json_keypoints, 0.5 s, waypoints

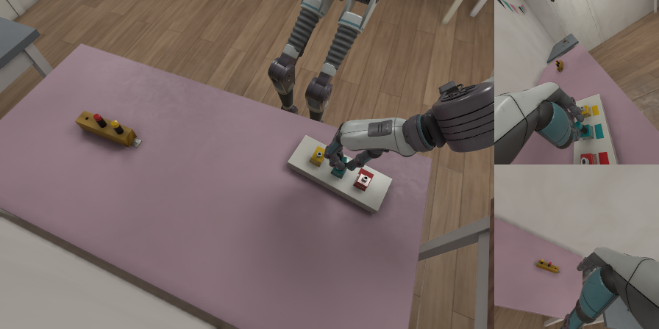R 625 -309 409, 0 0 -100, 100 0 0, 119, tips 21 -14 152, 30 130 154, 6 130 155. L 637 386 86, 2 -1 -100, -37 93 -2, 5, tips 14 -47 152, 35 -75 155, 9 -70 154. Camera 1023 396 648, -37 -29 -88, -60 80 -1
{"right": {"points": [625.5, -308.8, 528.6, 555.9, -308.8, 408.6, 694.9, -308.8, 408.5], "thumb": [21.3, -13.6, 151.9], "index": [29.9, 129.6, 153.6], "middle": [5.7, 130.3, 154.5]}, "left": {"points": [634.9, 387.0, 205.9, 632.4, 397.3, 85.7, 641.9, 373.9, 86.1], "thumb": [14.3, -46.7, 151.7], "index": [35.3, -74.9, 155.4], "middle": [8.6, -69.9, 154.0]}}

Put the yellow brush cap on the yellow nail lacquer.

{"right": {"points": [625.0, -308.9, 528.8, 555.4, -308.9, 408.8, 694.4, -308.9, 408.7], "thumb": [21.2, -13.5, 151.9]}, "left": {"points": [656.5, 343.2, 248.3, 644.7, 365.1, 128.3, 668.2, 321.0, 128.4], "thumb": [19.8, -32.1, 152.9], "index": [34.1, -84.9, 155.0], "middle": [8.6, -84.3, 154.0]}}
